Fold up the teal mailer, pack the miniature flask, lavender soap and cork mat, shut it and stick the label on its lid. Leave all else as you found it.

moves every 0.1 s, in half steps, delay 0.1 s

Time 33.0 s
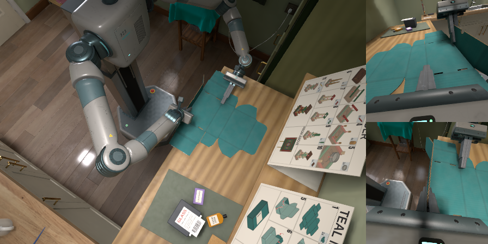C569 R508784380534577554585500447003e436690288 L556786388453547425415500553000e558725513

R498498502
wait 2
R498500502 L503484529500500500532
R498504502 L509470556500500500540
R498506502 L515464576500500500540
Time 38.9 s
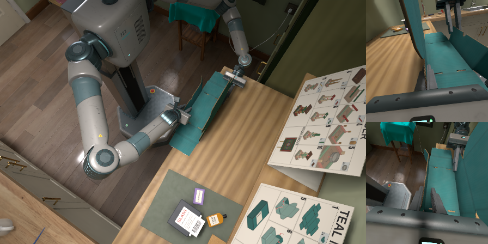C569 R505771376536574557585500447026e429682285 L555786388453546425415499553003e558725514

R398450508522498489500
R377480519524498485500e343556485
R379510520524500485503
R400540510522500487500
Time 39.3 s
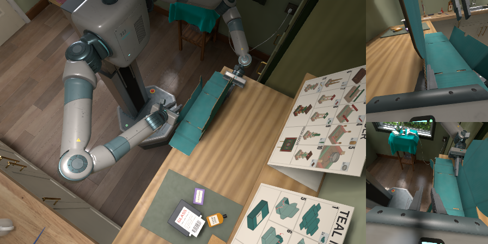C569 R487763377541563566585500448027e402684281 L555786388453546425415499553003e558725514

R427568501520500488507
R456598495515500492500
R480610485511500493504
R497590459
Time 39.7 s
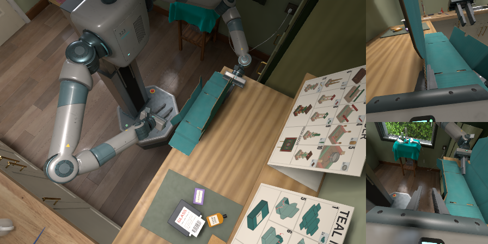C569 R479774376544555571585500447038e390694283 L555786388453546425415499553003e558725513

R510554433502500498505
R520522416 L500498502
R532508415500500500508
R553502428
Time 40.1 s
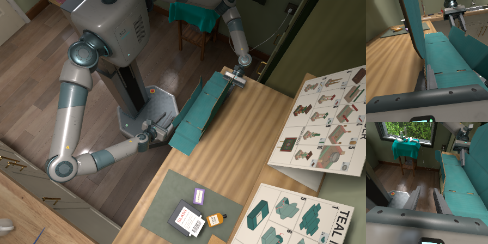C569 R481783365544553572585501448051e384705285 L555786388453546425415499553003e558725513

R571500448500500500508
R585498478e573514495
R590498507e587514496
R582498538e593510497
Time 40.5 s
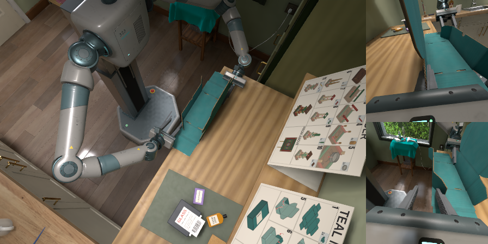C569 R491784358544553573585501448059e389707285 L555786388454546425415499552003e558725514

R569498563498502500495
R553498581
R536496587
R526494572
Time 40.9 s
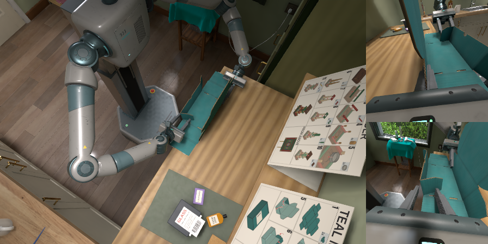C569 R503784369544553572585501447054e406708285 L555786388453546425415499553003e558725513

R518490549
R513492524
hold
R502496504
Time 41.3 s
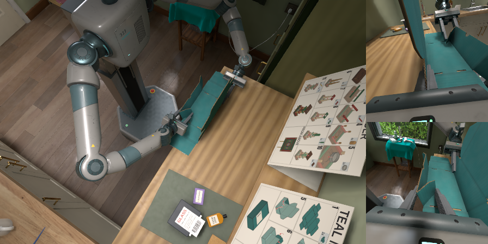C569 R505783375544553572585501447054e412707285 L555786388453546425415499553003e558725513

R500496502500500500460
R498498502500500500490
R498498502500498500460
R498498502500498500490
R498498502500500500490
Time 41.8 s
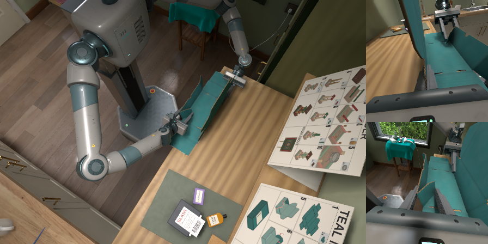C569 R505782375544553572585501448054e412707285 L555786388453546425415499553003e558725513

R500498502500500500490
R498498502500500500490
R498498502500500500460
R498498502500500500490
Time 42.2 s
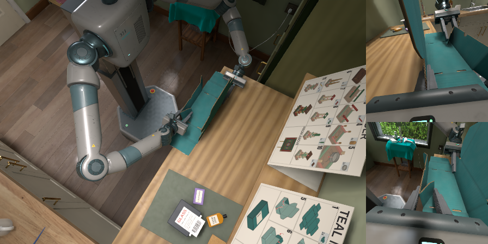C569 R506782375544553572585501448034e412707285 L555786388453546425415499553003e558725513

R498500502500500500495
R500498502500498500503
R506498497
R505498489500498500512
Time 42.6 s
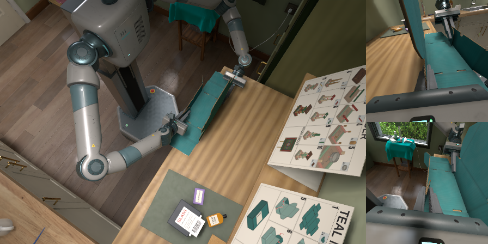C569 R506783375544553572585501447021e412707285 L555786388453546425415499553003e558725514

R493498459
R474498430500500500506
R459496406
R458494394500502498500
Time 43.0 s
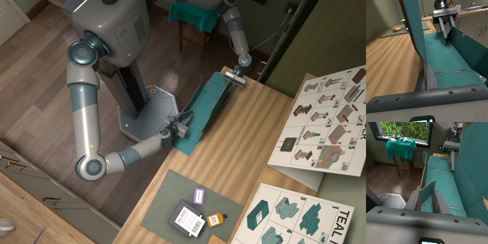C569 R505783370544553572585501448040e409708285 L555786388453546425415499553003e558725514

R484496381502510498500e434496498
R514500369502518496496
R537502359504524497500
R551502359504528497495
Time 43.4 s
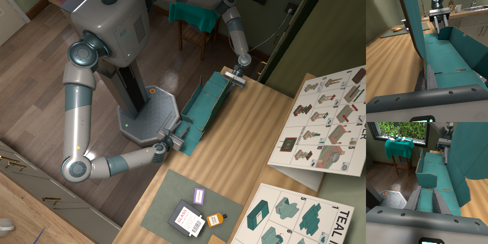C569 R501782352547552571583500444038e396708285 L555786388453546425415499552003e558725514

R570502371502526498500
R588504390502522498500
R607506416500516498500
R615508447500512500507e600522510
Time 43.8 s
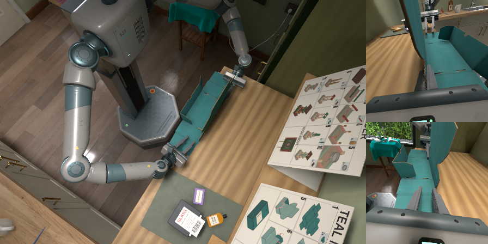C569 R513783329558550564574501433033e400711286 L555786388453547425415499553003e558725514

R608504503498502500500
R588502555500492500507
R538498587502478496500
R492498602507470495500
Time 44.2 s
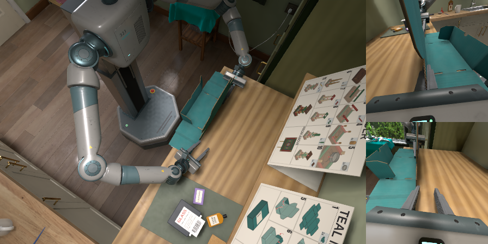C569 R528784326559550564573501432048e411713287 L555786388453546425415499553003e558725514

R474498600509470491500
R481498605511474489496
R513498610515482490500
R534498599515490490500e551544528
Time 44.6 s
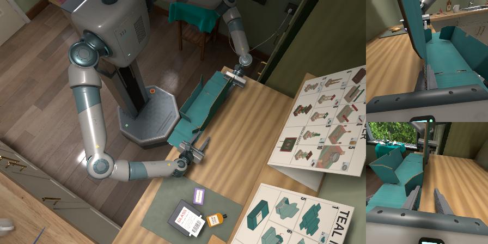C569 R528784344549544575584500445043e417720290 L555786389452547426416499554003e558725513

R541498574e549534526
R537498541
hold
R509498505
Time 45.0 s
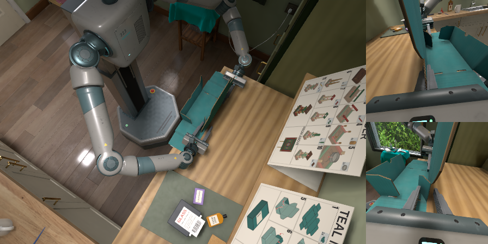C569 R533784354548538579585500448044e423723293 L555786388453546425415499553003e558725514

hold
R500498502500500500460
R500498502500500500460
R498498502500500500464
